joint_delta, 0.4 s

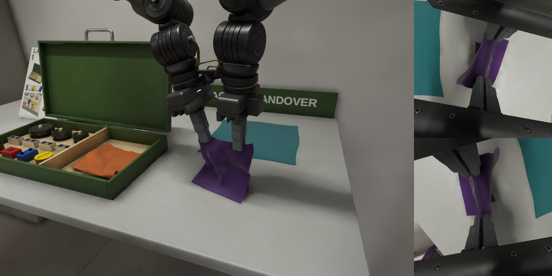R joints 75 4 -114 92 -64 -19 82, 440 -41 116, 7 1 -100, 99 9 7, 4. L joints 71 17 -110 101 -49 -25 79, 433 46 115, 10 -28 -96, -99 -9 -7, 2. Torso joints 944. Base. Camera -8 -280 367, 73 53 -42, 58 -82 -2

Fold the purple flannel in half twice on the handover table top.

R500500500501500499501503 L500499500504497497504498 B500500500
